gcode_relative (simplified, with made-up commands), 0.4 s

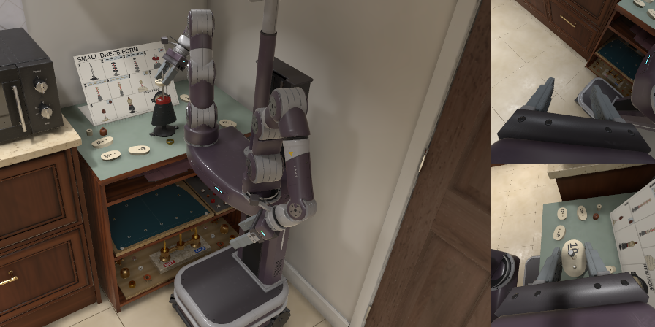R 72 -471 1047, 67 4 -74, 8 -100 2, 44. L 251 332 939, 42 -58 -70, -82 -58 -1, 69. Base. Camera 872 1086 1884, -52 -63 -58, -80 59 7

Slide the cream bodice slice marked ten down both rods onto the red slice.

T1 G91 G1 X1.1 Y1.2 Z-48.1 A0.0 B0.0 C0.0 S34.7
